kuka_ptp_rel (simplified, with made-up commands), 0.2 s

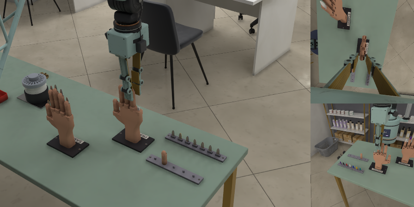R joints -6 35 100 0 46 -84, 800 84 1069, 0 0 -100, 100 0 0, 32. Torso joints 166. Camera -165 -738 1869, 66 50 -56, 58 -81 -3

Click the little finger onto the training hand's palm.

PTP_REL {A1 0.14, A2 -1.00, A3 -1.03, A4 0.01, A5 2.06, A6 -0.15}
